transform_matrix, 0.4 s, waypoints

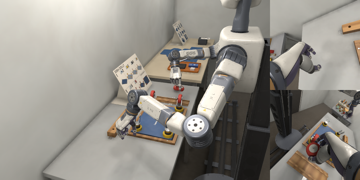R 365 -232 147, -18 -3 -98, -20 98 0, 38, tips 15 10 124, 15 81 125, 6 45 63, -10 42 56, -22 41 51. L 491 380 146, -22 -12 -97, -86 -46 25, 30, tips 15 -16 124, 15 -78 125, 6 -44 74, -10 -40 66, -21 -39 59. Base. Camera 88 1218 847, 35 -83 -44, -93 -37 -4
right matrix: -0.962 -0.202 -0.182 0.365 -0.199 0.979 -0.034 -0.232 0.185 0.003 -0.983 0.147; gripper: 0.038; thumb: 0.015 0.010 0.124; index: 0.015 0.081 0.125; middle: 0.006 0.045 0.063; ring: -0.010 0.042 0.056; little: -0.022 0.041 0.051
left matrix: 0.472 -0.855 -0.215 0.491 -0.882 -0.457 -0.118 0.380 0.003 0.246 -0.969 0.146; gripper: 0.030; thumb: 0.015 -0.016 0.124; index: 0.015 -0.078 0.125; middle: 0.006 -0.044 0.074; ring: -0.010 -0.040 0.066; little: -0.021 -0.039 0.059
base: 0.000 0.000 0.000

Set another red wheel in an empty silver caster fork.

right matrix: -0.957 -0.130 0.259 0.433 -0.124 0.991 0.040 -0.077 -0.262 0.006 -0.965 0.184; gripper: 0.022; thumb: 0.016 0.030 0.122; index: 0.016 0.062 0.123; ring: -0.011 0.042 0.056; little: -0.021 0.040 0.052
left matrix: 0.472 -0.855 -0.215 0.490 -0.882 -0.457 -0.119 0.380 0.004 0.246 -0.969 0.146; index: 0.015 -0.077 0.125; ring: -0.010 -0.041 0.066
